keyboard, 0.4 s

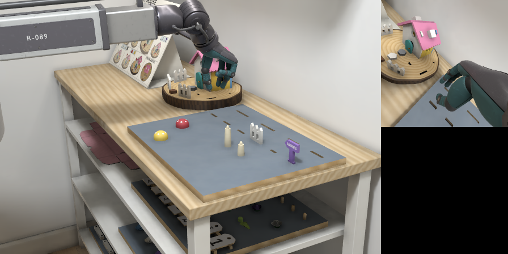R 56 407 1385, -10 99 6, 76 4 65, 26, tips 15 27 122, 24 68 123, 6 68 122, -8 31 77, -18 32 68. Base. Camera 505, -1 36 93, 100 3 0

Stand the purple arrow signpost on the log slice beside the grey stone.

> d50 r4 s77 i6 e3 j3 x1 little 0 0 1
